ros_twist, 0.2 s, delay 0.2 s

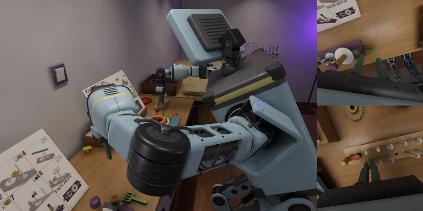R 554 -466 76, 0 0 -100, 1 -100 0, 8. L 484 309 210, -1 -1 -100, -49 -87 1, 34. Base. Camera 168 761 620, 29 -86 -41, -95 -30 -4

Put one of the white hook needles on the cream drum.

right_twist: {linear: {x: -0.037, y: 0.101, z: 0.133}, angular: {x: 0.00, y: -0.01, z: 1.10}}
right_gripper: {position: 0.005}
left_twist: {linear: {x: 0.000, y: 0.000, z: 0.000}, angular: {x: 0.00, y: 0.00, z: 0.00}}
left_gripper: {position: 0.034}
cmd_vel: {linear: {x: 0.000, y: 0.000}, angular: {z: 0.00}}
